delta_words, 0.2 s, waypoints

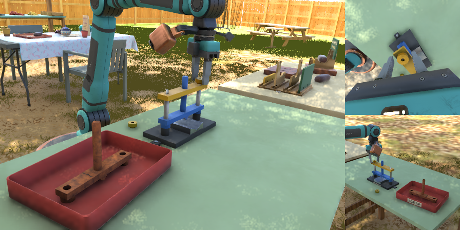R 100 218 936, 0 100 0, 50 0 -87, 48. Base. Camera 372, 2 35 94, 100 -6 0

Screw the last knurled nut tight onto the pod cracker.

R left 2 up 32 near 1 ccw 6
